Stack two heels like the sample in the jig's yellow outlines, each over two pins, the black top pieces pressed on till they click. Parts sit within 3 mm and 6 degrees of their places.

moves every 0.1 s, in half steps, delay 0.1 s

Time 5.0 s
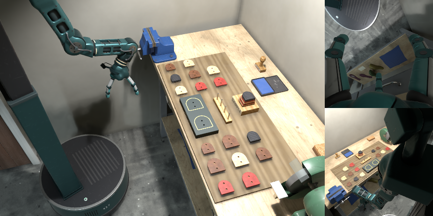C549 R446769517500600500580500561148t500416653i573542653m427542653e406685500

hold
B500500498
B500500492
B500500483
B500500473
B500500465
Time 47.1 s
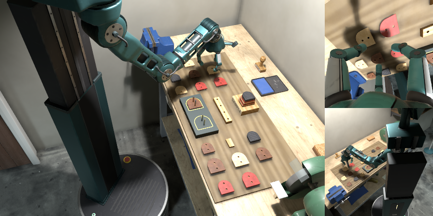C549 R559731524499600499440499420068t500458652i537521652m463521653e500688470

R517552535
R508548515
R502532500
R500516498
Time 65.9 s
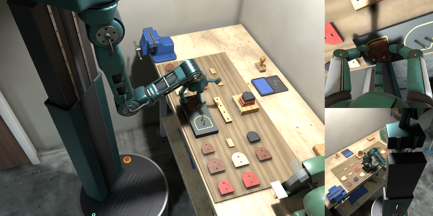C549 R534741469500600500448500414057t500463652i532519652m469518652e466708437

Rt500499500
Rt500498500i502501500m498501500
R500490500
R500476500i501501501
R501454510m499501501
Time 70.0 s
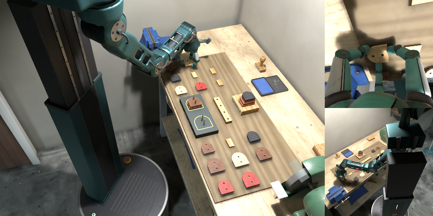C549 R532747544500600500463500407046t500467652i526515651m473516652e487693474

R501422490i471483484m531481482
R503420462
R501436432500502500500
R501464403500504500500
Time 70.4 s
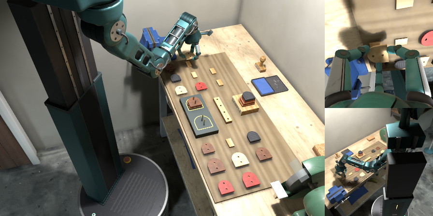C549 R532732537501600501462501407046t500467652i526515651m473516652e487694471

R503486389498504502500
R502500381498504502500
R504502383i471482484m531481482
R502502383498504502500i471482484m531481482
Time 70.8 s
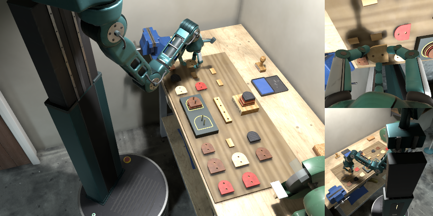C549 R533730514501600501460501408046t500467652i526515651m473516652e482701457

R502502383498504502500i471482484m531480482
R502502383i471482484m531480482
R504502383498504500500i471482484m531480482
R504500385i471482484m530480482
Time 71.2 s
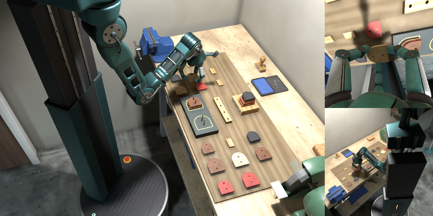C549 R534730491500600500458501409046t500467652i526515651m473516652e477705445

R503502391498504502500i472482484m530480482
R503506408i472482484m530480482
R504510430i472482484m530480482
R502518458500502500500i472482484m530479482
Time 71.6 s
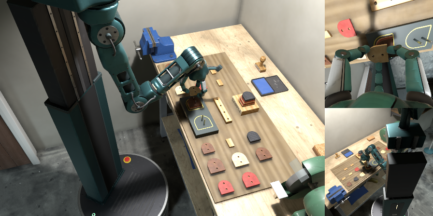C549 R534731471500600500456500410046t500467652i526515651m473516652e472707439

R501524482i472481484m530479482
R499520494i472481484m530479482
R500510500498500500500i472481484m530479482
Ri472481484m530479482
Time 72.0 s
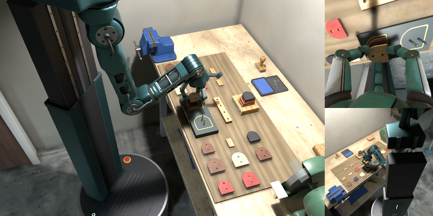C549 R534735469500600500455500411046t500467652i526515651m473516652e470707437

Ri472481484m530479482
Ri472481484m530479482
Ri472481484m530479482
Ri472481484m530478482
R500502498500496500500i472481484m529478482
R501504496500492500500i472481484m529478482
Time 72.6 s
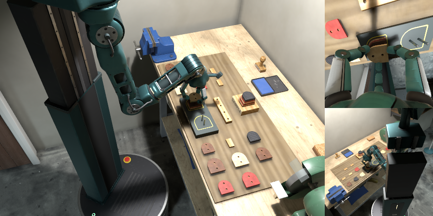C549 R534735469500600500456500410046t500467652i526515651m473516652e470707437

R501510496500492500500t500528487i472481484m529478482
R500516498t500522492i479485490m523483488
R500522498t500508498i492495497m508494497
R500524500t500499500i501500500m499500500
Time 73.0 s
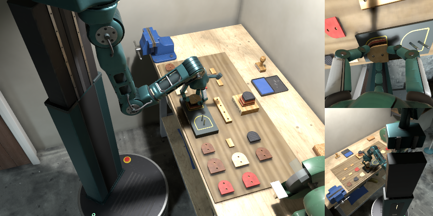C549 R534738468500600500459500409047t500466652i526515652m473516652e469707437

R500516500t500499500
Rt500499500i501501500m499501500
Rt500498500i501501500m499501500
R500500500t500497500i502501500m497502500
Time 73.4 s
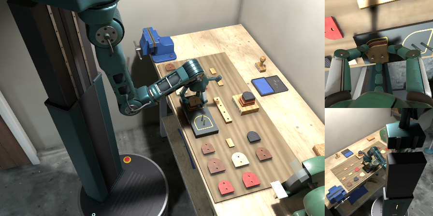C549 R534740468500600500459500409052t500463653i529517652m470517652e468708437

Ri502501500m498501500
Rt500499500i503502500m497501500
hold
R500492500i502501500
R500480500i502501500
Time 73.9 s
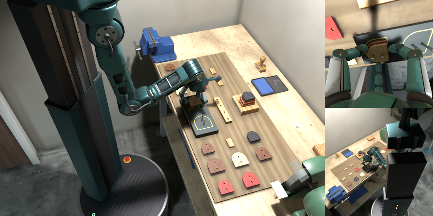C549 R534740468500600500459500409059t500461653i532518652m467519652e468708437

R503460506
R506446517500502500500
R514456546500510500500
R521480578500520502500
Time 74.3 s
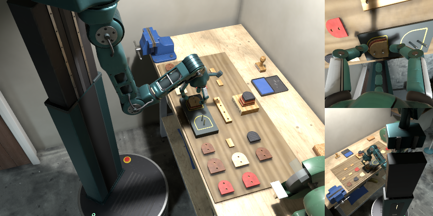C549 R535731471501600500458500409060t500461653i533519652m467519652e473707439

R529498599500524502500
R530502603500524500500
R529510595500524498500
R525518582502524498500
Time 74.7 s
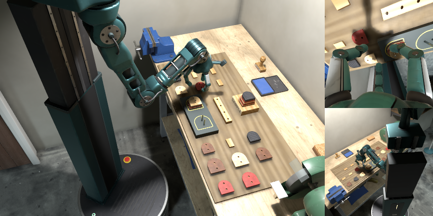C549 R541731490499600499444499417060t500461653i533519652m467519652e481704448

R518536561502518498500
R511550538
R506550517
R501536504
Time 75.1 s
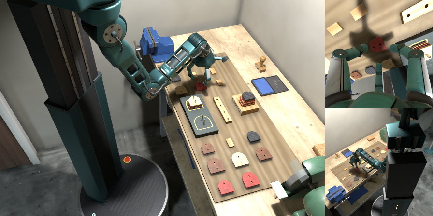C549 R544738501500600500436499423060t500461653i533519652m467519652e482703452

R500520500
hold
hold
hold
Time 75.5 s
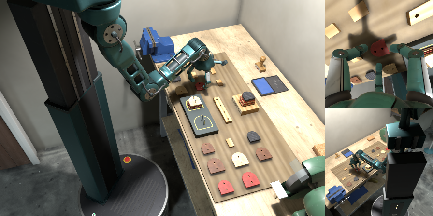C549 R544742502500600500436500423060t500461653i533519652m467519652e481703451

R500506500
R500514500
R500526500
R500532500t500503500i498499501m502499500
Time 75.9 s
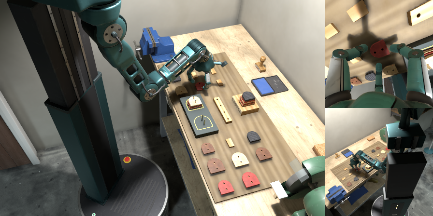C549 R544745502500600500436500423060t500461653i533519652m467519652e481703451

R500530500t500506500i496498501m504498500
R500520500i496498500m504498500
Rt500506500i495497500m504498500
R500502498t500506500i495497500m504498500
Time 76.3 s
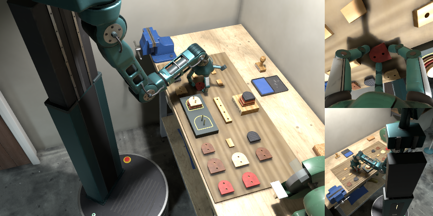C549 R544749502500600500436500423050t500468653i529517653m471517652e480704450

Rt500506500i495497500m504498500
Rt500506498i493496497m507496498
Rt500515493i480489490m520489491
R500500500t500525488i469482482m531482483
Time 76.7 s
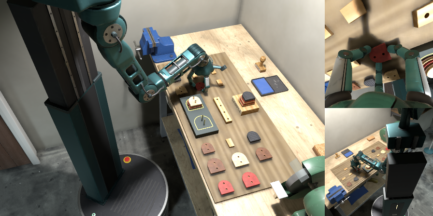C549 R544749502500600500436500423045t500470653i527516652m473516652e480704450

R500490500t500527487i467481481m533481481
R500476500
R500450500
R499432496m531482482
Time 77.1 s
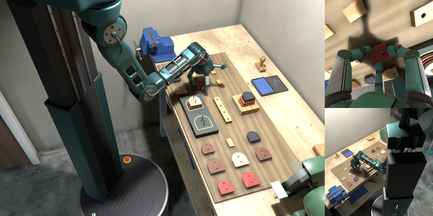C549 R544745502500600500436500423044t500471652i527515652m474515652e481703451

R493422475
R485430449
R476454424
R471480407
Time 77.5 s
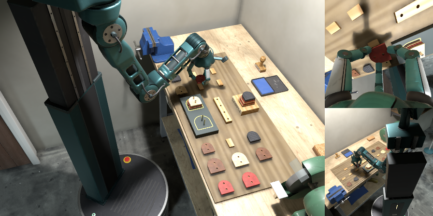C549 R542731493501600501436501423044t500471652i527515652m473515652e480704448

R468496399498502502500
R469500403
R475506420
R480512441
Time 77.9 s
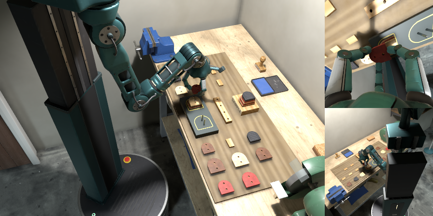C549 R536730474500600500435501424044t500471652i527515652m473515652e471707439

R489520464
R496524483
R499518496
R500508500
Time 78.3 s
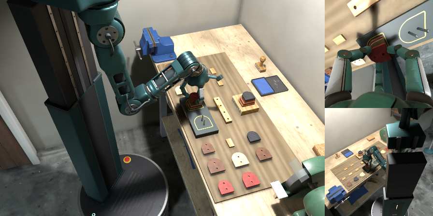C549 R534734469500600500435500424044t500471652i527515652m473515652e467708437

hold
hold
R500500500
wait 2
R500502500500498500500
R502504500500494500500
R502510500500494500500
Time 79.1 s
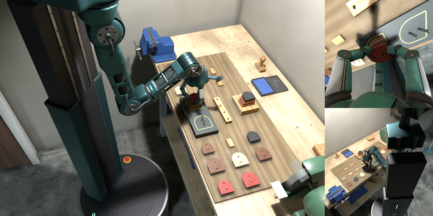C549 R534735469500600500436500423044t500471652i527515652m473515652e467708437

R500514500500496500500t500520492i475486488m525486488
R500518500t500507498i491495497m509495497
R500518500t500499500i501500500m499500500
R500512500t500499500
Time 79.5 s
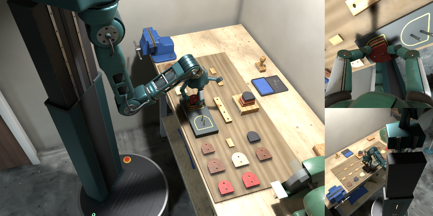C549 R534738469500600500438500422045t500470652i527516652m473516652e466708437

Rt500499500i501501500m499501500
Rt500498500i501501500m499501500
Rt500497500i503501500m497502500
hold
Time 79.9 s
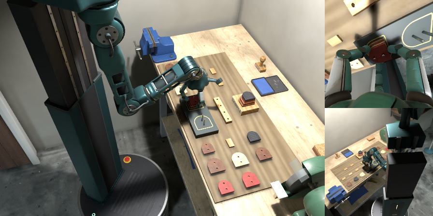C549 R534739469500600500438500422050t500467653i529517652m471517652e466708437

Ri501500500m499500500
R500490500t500495500i503502500m497502500
R500476502
R494460517500496500500
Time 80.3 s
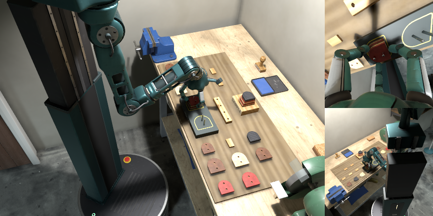C549 R534738469500600500438500422058t500463653i532519652m468519652e467708437

R484454540500492500500
R474466571500486500500
R462486596500482502500
R457498609500480502500
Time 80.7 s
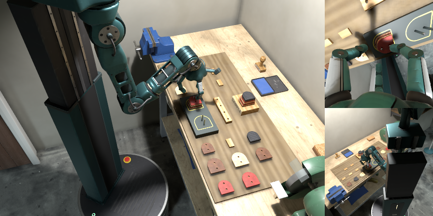C549 R530730479500600499443500418062t500461653i534519652m466520652e470707441

R456500613502480500500
R458502611502480500500
R456502611502480500500
R458500611502480500500
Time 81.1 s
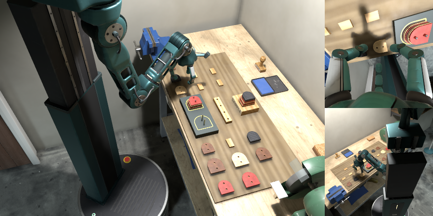C549 R521731505500600499457499410062t500461653i534519652m466520652e472706449

R456500611502480500500
R459504609502478500500
R459508605502476500500
R468524586502482500500
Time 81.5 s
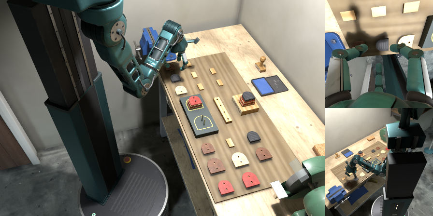C549 R513731525500600499470499405062t500461653i534519652m466520652e475702461

R475544563502490500500
R487552533
R496546512
R502530500
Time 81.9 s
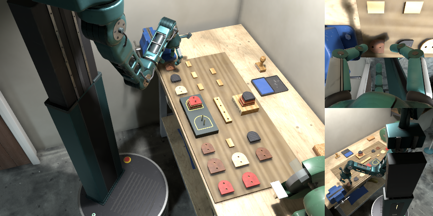C549 R508739536500600499476499403062t500461653i534519652m466520652e474701464

R500514498
hold
hold
R502514500
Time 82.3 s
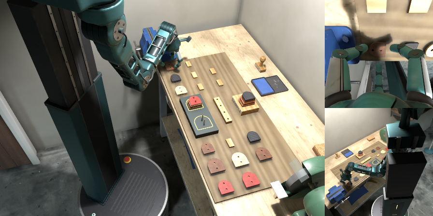C549 R508742536500600500476500403062t500461653i534519652m466520652e473702463

R502528500t500503500i498499500m502499500
R502536500t500505500i496498500m504498500
R502532500t500505500
R500520500t500505500i496498500m504498500
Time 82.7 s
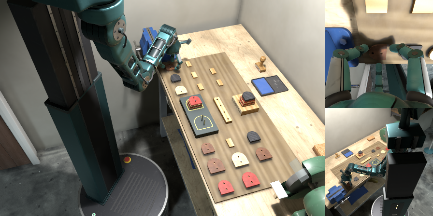C549 R509748536500600500476500403056t500464653i531518652m468518652e473702462

Rt500505500i496498500m504498500
Rt500505500i496498500m504498500
R500500500t500501500i499500500m501500500
Rt500511496i487492495m513492495
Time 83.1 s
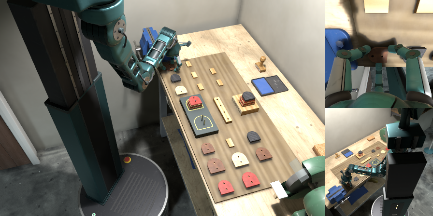C549 R509749536500600500476500403049t500468653i529517653m471517653e473702462

R500498500t500521491i475485488m525485488
R500488500t500528487i467481481m533481481
R500472498i471483483m530483483
R502446498i474484485m528484484
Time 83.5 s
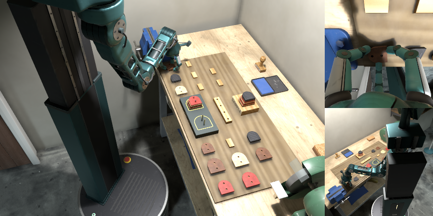C549 R509748536500600500476500403042t500467653i524514651m476514651e473702462

R503426492m526484485
R512422469500502500500i475484486m526484485
R522434441i475484486m526483485
R532460414498504502500i475484486m526483485
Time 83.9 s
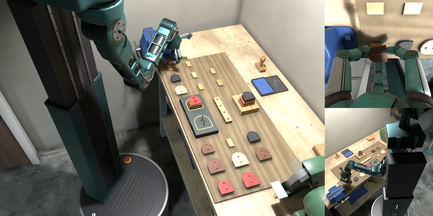C549 R510734532501600501475501403042t500467653i524514651m476514651e475702462

R538484398498506502500i475484486m526483485
R541498393i475483485m526482485
R539502392500504500500i476483485m525482485
R539502394498506500500i476483486m525482485
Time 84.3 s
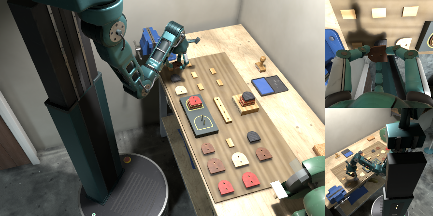C549 R518730512500600500472500404042t500467653i524514651m476514651e474705451

R541500395498506500500i476483486m525482485
R541500395498506500500t500529486i476482486m525481485
R541500395498506500500i476482486m525481485
R539500396i477482486m524481485
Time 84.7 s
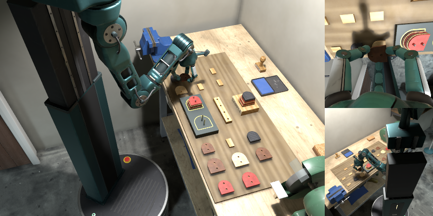C549 R526730490500600501468501405042t500467653i524514651m476514651e472707442

R538502400498504500500i477482486m524480485
R532506418500504500500i477481486m524480485
R523510439500504500500i477481486m524480485
R513518465i477481486m524480485
